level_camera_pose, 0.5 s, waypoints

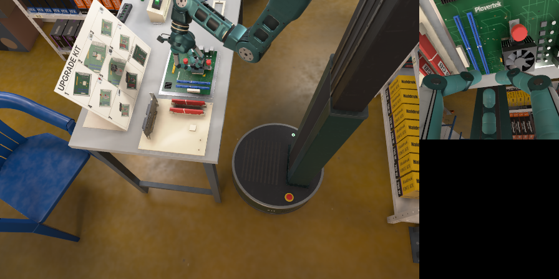R -140 863 715, 20 97 -10, 76 -9 64, 23, tips 0 -21 150, 16 9 150, -17 10 150. Base. Camera 968, -8 91 41, 100 9 0
R465716429520597490576491564023t500500500i500500500m500500500 B500500500

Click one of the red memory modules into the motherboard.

R462716413521598494551495586020t500500502i501501503m499500503
